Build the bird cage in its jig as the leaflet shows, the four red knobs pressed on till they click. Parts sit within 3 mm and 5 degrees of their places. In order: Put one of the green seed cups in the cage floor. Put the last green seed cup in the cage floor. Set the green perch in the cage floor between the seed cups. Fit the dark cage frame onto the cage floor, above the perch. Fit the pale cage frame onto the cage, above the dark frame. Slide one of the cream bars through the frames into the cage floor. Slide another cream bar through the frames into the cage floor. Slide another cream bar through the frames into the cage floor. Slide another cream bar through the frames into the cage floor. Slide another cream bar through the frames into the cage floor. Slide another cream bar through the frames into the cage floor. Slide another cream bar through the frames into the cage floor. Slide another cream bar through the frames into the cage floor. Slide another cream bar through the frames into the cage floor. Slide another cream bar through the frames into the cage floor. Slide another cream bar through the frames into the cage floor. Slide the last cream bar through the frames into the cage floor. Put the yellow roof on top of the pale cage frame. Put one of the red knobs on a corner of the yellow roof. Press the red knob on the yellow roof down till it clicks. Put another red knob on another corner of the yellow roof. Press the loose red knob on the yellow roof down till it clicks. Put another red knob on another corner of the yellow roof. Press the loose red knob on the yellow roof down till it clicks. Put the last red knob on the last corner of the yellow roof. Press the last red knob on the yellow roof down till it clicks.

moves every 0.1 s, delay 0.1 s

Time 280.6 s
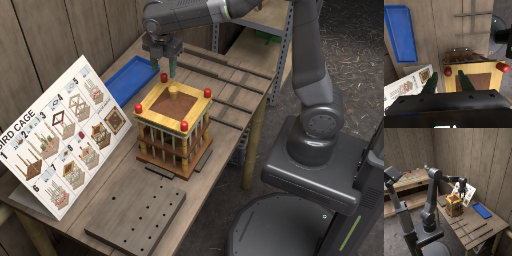C548 R480717499500600500589500454050e558616468

R505451498
R512451496
R521455493
R531462490
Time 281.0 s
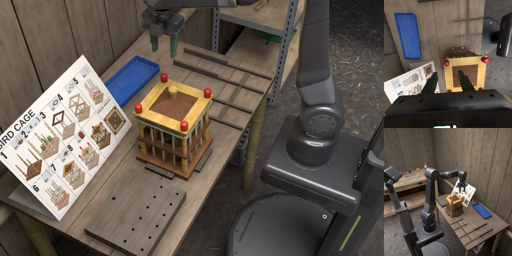C548 R482694498499600500589500454050e567613466

R536473489
R535483489
R528491491
R519496494
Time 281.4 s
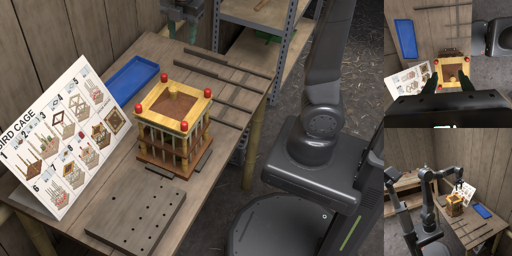C548 R496682493499600500589501454050e583610463

R510499497
hold
hold
R500499500
